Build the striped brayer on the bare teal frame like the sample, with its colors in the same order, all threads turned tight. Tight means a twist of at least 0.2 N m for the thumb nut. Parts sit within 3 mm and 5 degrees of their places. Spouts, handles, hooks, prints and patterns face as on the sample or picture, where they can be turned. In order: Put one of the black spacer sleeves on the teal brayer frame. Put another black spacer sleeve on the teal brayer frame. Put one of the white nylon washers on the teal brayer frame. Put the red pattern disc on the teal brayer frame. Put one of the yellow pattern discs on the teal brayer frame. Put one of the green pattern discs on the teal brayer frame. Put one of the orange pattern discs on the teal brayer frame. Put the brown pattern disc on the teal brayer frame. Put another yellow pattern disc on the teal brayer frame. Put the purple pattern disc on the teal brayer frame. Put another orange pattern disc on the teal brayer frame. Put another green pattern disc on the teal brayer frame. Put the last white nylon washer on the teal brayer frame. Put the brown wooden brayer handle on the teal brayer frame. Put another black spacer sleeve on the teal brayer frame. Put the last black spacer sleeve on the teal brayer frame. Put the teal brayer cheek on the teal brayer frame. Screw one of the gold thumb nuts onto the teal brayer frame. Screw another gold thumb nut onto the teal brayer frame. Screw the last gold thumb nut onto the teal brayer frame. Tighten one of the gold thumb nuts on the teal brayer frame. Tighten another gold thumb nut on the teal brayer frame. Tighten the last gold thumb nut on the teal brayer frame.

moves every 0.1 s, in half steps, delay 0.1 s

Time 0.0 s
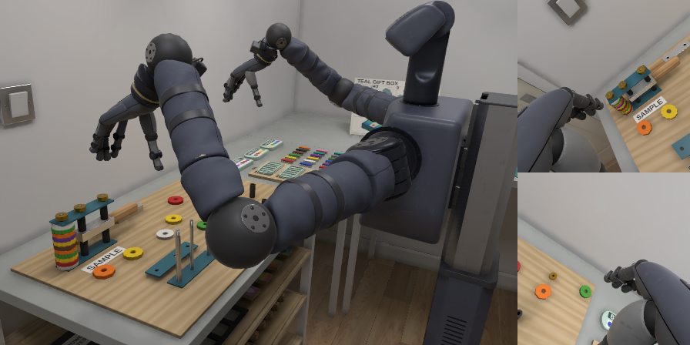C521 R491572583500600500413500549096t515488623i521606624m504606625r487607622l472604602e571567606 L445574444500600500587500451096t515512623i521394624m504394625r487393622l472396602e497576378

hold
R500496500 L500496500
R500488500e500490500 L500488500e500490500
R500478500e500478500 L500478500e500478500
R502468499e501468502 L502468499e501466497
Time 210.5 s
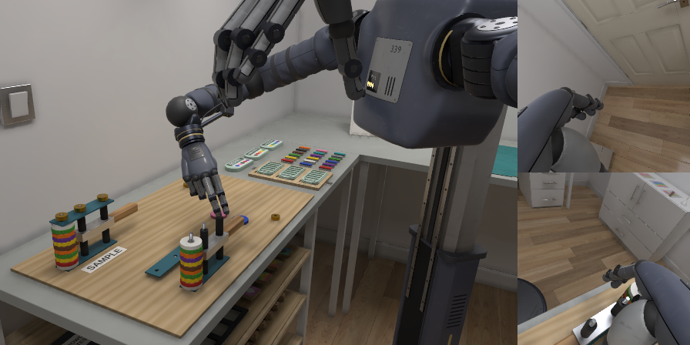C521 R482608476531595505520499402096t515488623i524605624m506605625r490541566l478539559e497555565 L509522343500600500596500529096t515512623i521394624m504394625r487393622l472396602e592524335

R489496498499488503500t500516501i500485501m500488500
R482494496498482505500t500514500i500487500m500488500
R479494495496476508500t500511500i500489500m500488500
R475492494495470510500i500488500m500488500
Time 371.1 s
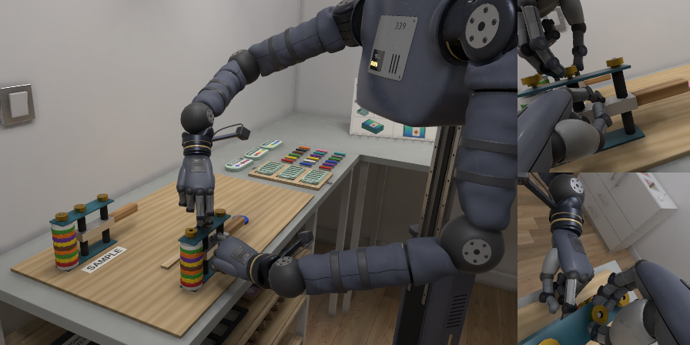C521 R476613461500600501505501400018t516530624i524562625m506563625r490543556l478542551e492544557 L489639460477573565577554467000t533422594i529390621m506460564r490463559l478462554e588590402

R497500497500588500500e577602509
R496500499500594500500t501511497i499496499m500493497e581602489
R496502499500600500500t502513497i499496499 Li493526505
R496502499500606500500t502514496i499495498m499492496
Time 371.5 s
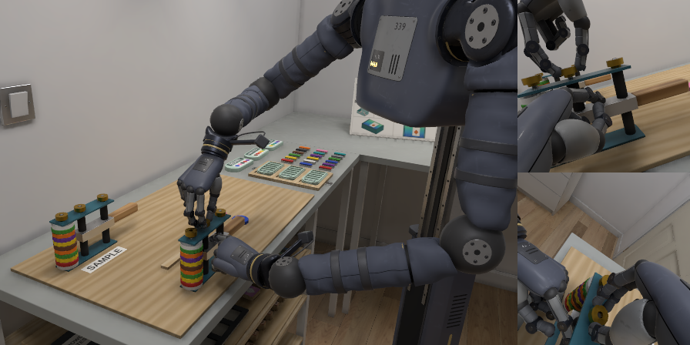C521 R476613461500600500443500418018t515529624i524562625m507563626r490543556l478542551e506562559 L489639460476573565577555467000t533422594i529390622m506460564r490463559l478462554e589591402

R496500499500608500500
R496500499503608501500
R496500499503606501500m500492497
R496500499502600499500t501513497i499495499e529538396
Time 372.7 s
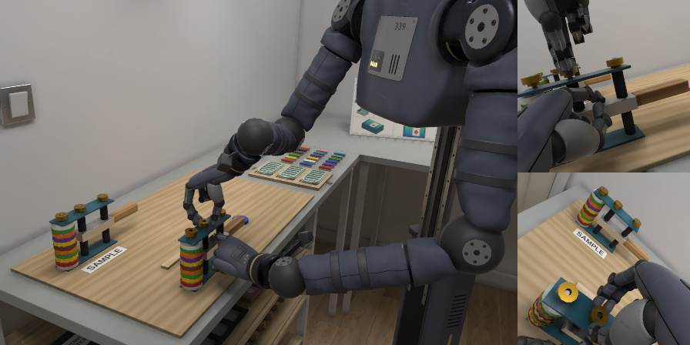C521 R475613460500600500407500536019t515529624i524562625m506562625r490543556l478542551e522583527 L489639460477573565577554467000t533422594i529390621m506460564r490463559l478462554e589591402

R496496501500480500500t500499500i500501500m500501500 Li493526505
R497494499500464500500t500498500i500503500m500503500
R497496499500434500500t500497500i500504500m500504500e473478569
R496500501499406498500
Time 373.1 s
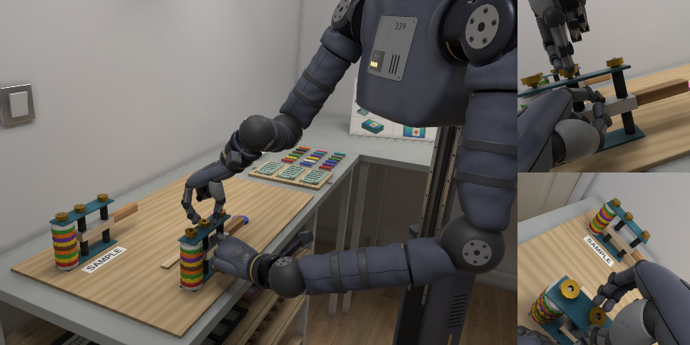C521 R476612460499600500401499516023t515526624i524564625m506565626r490543556l478542551e521582531 L489639460477573565577554467000t533422594i529390621m506460564r490463559l478462554e589591402

R496502501499392498500t500499500i500503500m500504500r500498503l501498502
R498502501499390498500r500499503l501497503e457438596
R499502498500390500500i500502501r500498506l500498505
R497502499499390498500r500500504
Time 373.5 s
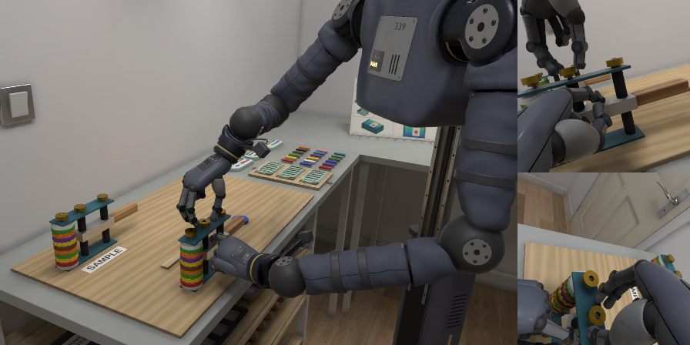C521 R475612461500600501418500443029t515525624i524567625m506569626r490542559l479539553e513572551 L489639460476573564577554467000t533422594i529390621m506460564r490463559l478462554e589591402

R497502499499396498500i500501500r500499503l500500503
R496500499497402499500r500500502 Li493526506
R496500499497406499500r500500502l501500502e447434500
R496500499497410499500r500500502
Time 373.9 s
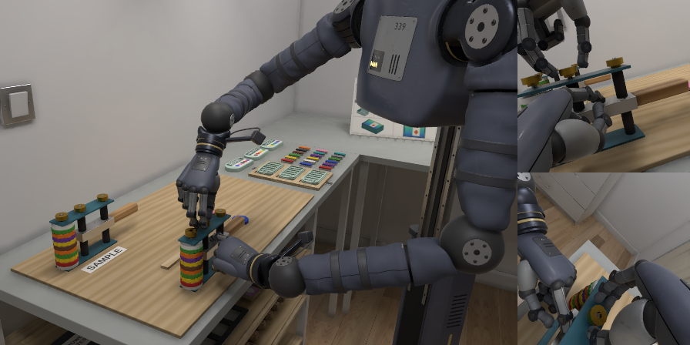C521 R476613461499600501479501402029t515525624i524569625m506569626r490541563l478539557e502558560 L489639460476573565577554467000t533422594i529390621m506460564r490463559l478462554e589591402

R494500500499410498500r500500502l500500502
R497502497501404497500 Li493526505
R497500497499398498500r500499501l500500501
R497500497499392498500
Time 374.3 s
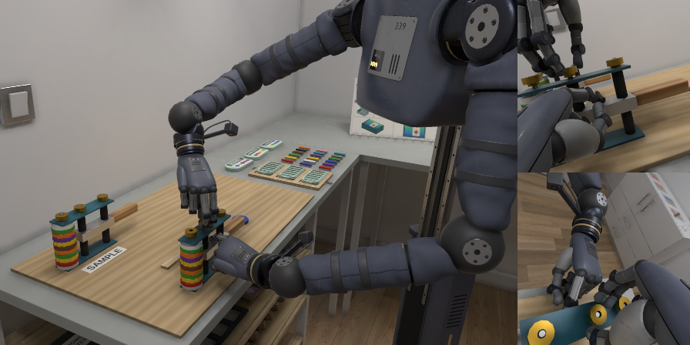C521 R476612461499600501545501411029t515525624i524569625m506569626r490541565l478539559e494551553 L489639460476573565577555467000t533422594i529390621m506460564r490463559l478462554e589590402

R497500499499390498500
R497502499502390499500
R497502499502390499500e476472396
R497502499503390501500
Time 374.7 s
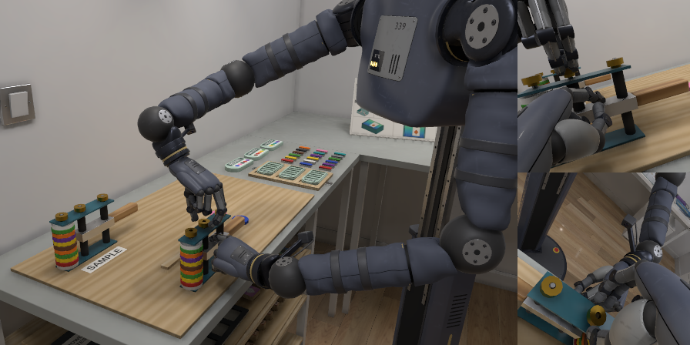C521 R476612461500600500595500470029t515525624i524569625m506569626r490540566l478539560e488549534 L489639460476573565577555467000t533422594i529390622m506460564r490463559l478462554e589590402

R496502499501390502500
R496502499500390500500e497472418
R496502501503390501500
R496502499503390501500
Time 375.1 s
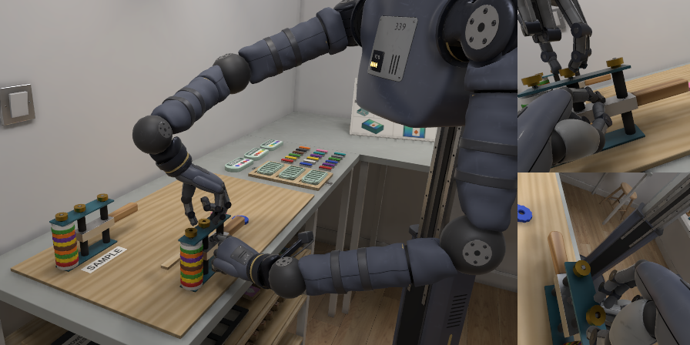C521 R476612460500600499592500539029t515525624i524569625m506569626r490540566l478539560e485543515 L489639460476573565577555467000t533422594i529390621m506460564r490463559l478462554e589591402

R497502499503400501500e499476462
R496500499502438499500
R496502501500478500500 Li493526504
R496504501500498500500
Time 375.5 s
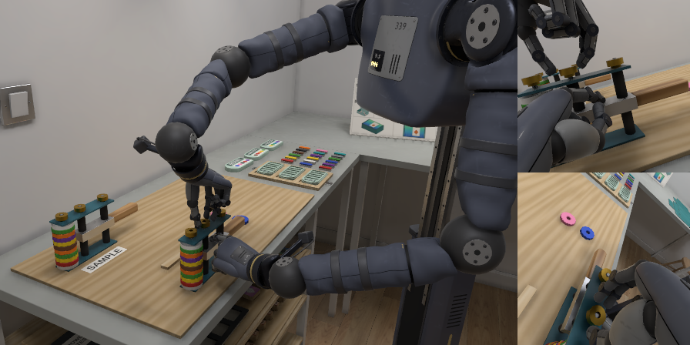C521 R476612460500600500547500588029t515525624i524569625m506569626r490540566l478539560e485538507 L489639460476573565577555467000t533422594i529390621m506460564r490463559l478462554e589590402

hold
Rt500505500i500495500m500494500
R497506499
R497510499t500505500i500495500m500494500 Li493526505
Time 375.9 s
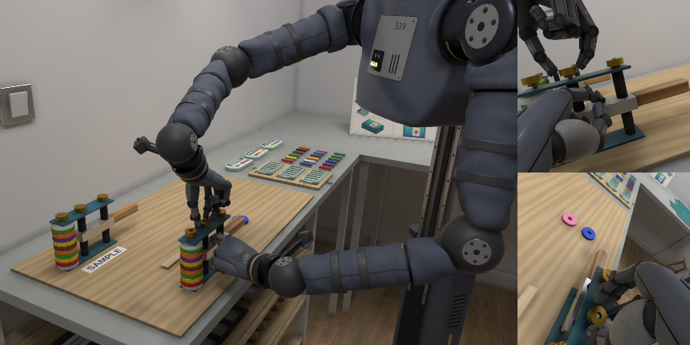C521 R475612461500600500548500588024t515527624i524566625m506566626r490540566l478539560e485538507 L489639460476573565577554467000t533422594i529391621m506460564r490463559l478462554e589590402

R496508499500502500500t500505500i500495500m500499499
R496504499500506500500t500499500i500495500m500499499
R497502499500520500500t500501499i499499499m500498499
R497502499500538500500t501507498i499498499m500495499l500500499
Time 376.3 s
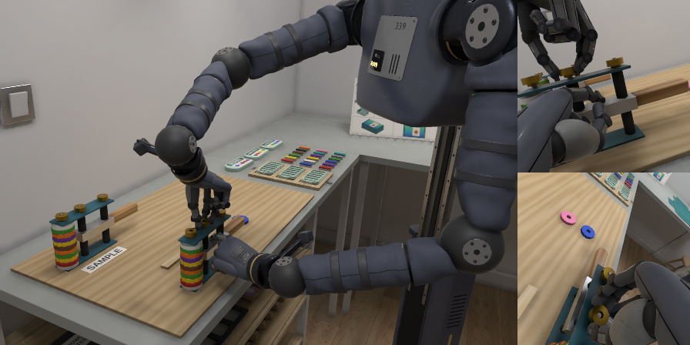C521 R475613461500600500551500586020t515528625i524562626m506565626r490540566l478539560e485539506 L489639460477573565577554467000t533422594i529390621m506460564r490463559l478462554e589590402

R497502499500566500500t501513497i499496499m500493498r500500497l501500497e498508520
R497502499498590501500i499495499
R497502499497602499500r500500497l501501497
R497502499497604499500t501510497i499494498m499493497r500500497l501501497
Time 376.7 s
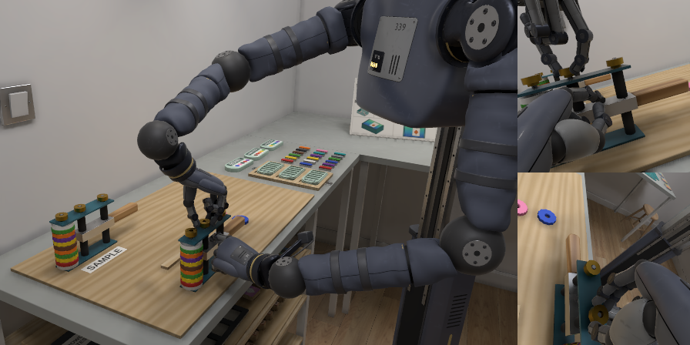C521 R475613461499600500587501549018t515531624i524562626m507564626r490540563l479539557e485541511 L489639460477573565577554467000t533422594i529390621m506460564r490463559l478462554e589591402

R497502499499604498500r500500497e499516577 Li493526506
R497502499500604500500t501511497r500500497l500500498
R496502499500604500500r500500497l500500498
R496502499500604500500l500500498
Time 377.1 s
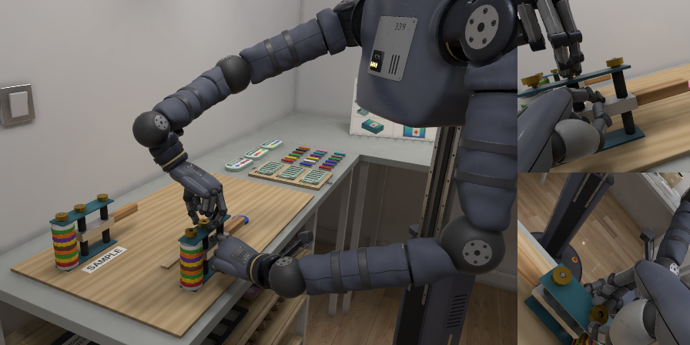C521 R475613461499600500597501475017t515530624i524562625m506564625r491540560l479540554e485545526 L489639460476573565577554467000t533422594i529390621m506460564r490463559l478462554e589591402

R496502499498604501500t501512497r500501498l500501498e519508597
R496502499498602501500m500493498
R496502499497598499500i498494498
R495502498497596499500t501514496i498492497m500492497r499501499l500501499
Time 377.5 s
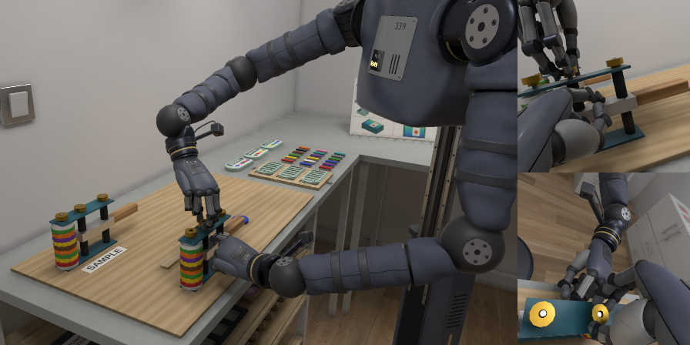C521 R475614461499600501553501415017t515531624i524562625m506564625r491541557l479541552e489547547 L489639460476573565577554467000t533422594i529390621m506460564r490463559l478462554e589591402

R497502497500594500500e530512555 Li493527505
R497502497500592500500r499501499e546544541
R495502498497590499500i498493498r500502499e556562527
R496500499498590501500
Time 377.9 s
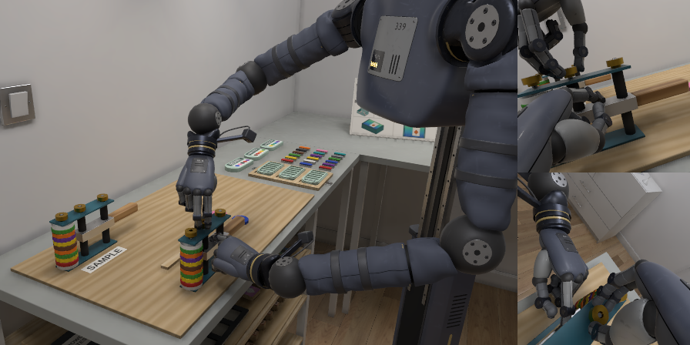C521 R476614461500600500489500401017t515530624i524561625m506563625r490542556l478542551e497552559 L489639460476573565577555467000t533422594i529390622m506460564r490463559l478462554e589591402

R496502499500590500500
R493502498500596500500
R493500498500602500500
R494500500500604500500
